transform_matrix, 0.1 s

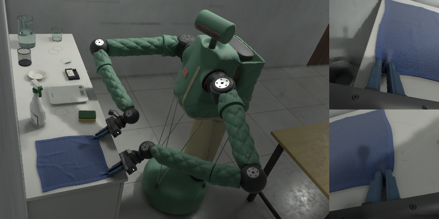R 715 149 17, 83 0 -57, 0 -100 0, 8. L 714 405 17, 82 0 -57, -1 -100 0, 12. Camera 1087 1364 1247, -41 -68 -61, -91 38 19
right matrix: 0.565 -0.002 0.825 0.715 -0.003 -1.000 0.000 0.149 0.825 -0.002 -0.565 0.017; gripper: 0.008
left matrix: 0.565 -0.006 0.825 0.714 -0.006 -1.000 -0.003 0.405 0.825 -0.003 -0.565 0.017; gripper: 0.012

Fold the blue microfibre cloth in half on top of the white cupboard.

right matrix: 0.576 -0.002 0.817 0.716 -0.002 -1.000 -0.002 0.153 0.817 0.000 -0.576 0.013
left matrix: 0.576 -0.006 0.817 0.715 -0.004 -1.000 -0.005 0.400 0.817 0.000 -0.576 0.013; gripper: 0.006
